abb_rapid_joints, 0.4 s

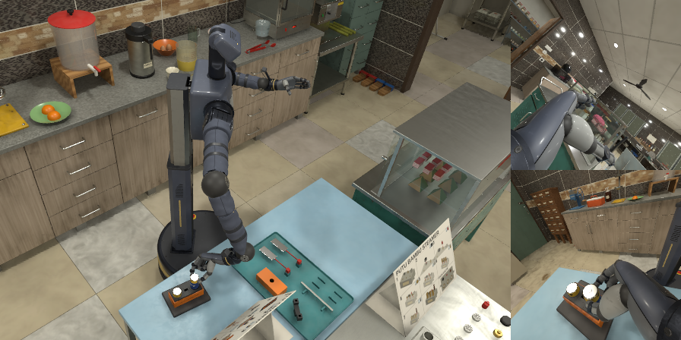R joints -20 91 -46 82 -88 81 51, 23 -662 885, -51 -52 -68, -72 69 0, 14, tips 15 26 124, 15 67 125, 7 43 65, -10 41 58, -21 39 54. L joints -32 53 17 120 23 19 109, 463 313 1170, 50 -86 8, -80 -50 -33, 96, tips 15 12 123, 21 -106 124, 4 -106 125, -13 -107 122, -28 -104 102. Torso joints 795. Base. Camera 116 -1612 2308, 7 74 -67, 100 -1 9
T_ROB_R: MoveAbsJ [-20.4,91.1,-45.6,81.7,-88.0,81.4,51.1], vmax, fine, tool0;
T_ROB_R: g_MoveTo 14.4;
T_ROB_R: Set_thumb [15.0,25.5,124.2];
T_ROB_R: Set_index [15.0,66.6,125.3];
T_ROB_R: Set_middle [6.7,43.2,64.6];
T_ROB_R: Set_ring [-10.0,41.4,58.1];
T_ROB_R: Set_little [-20.8,38.5,54.1];
T_ROB_L: MoveAbsJ [-32.3,52.8,17.3,120.1,22.8,18.7,109.1], vmax, fine, tool0;
T_ROB_L: g_MoveTo 96.0;
T_ROB_L: Set_thumb [15.0,12.0,123.1];
T_ROB_L: Set_index [21.1,-105.6,124.2];
T_ROB_L: Set_middle [4.0,-106.2,125.3];
T_ROB_L: Set_ring [-12.6,-106.9,121.5];
T_ROB_L: Set_little [-28.1,-104.4,102.2];
Set_torso [795.4];
Set_base [0.0,0.0,0.0];

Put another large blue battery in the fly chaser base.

T_ROB_R: MoveAbsJ [-19.7,88.7,-44.9,79.7,-89.8,82.4,50.9], vmax, fine, tool0;
T_ROB_R: g_MoveTo 0.5;
T_ROB_R: Set_thumb [16.2,44.6,118.5];
T_ROB_R: Set_index [17.9,46.5,118.9];
T_ROB_R: Set_middle [6.6,43.3,64.6];
T_ROB_R: Set_ring [-10.2,41.6,58.1];
T_ROB_R: Set_little [-20.2,38.5,54.6];
T_ROB_L: MoveAbsJ [-32.2,52.8,17.3,120.4,22.8,18.5,109.0], vmax, fine, tool0;
Set_base [0.4,0.0,0.0];
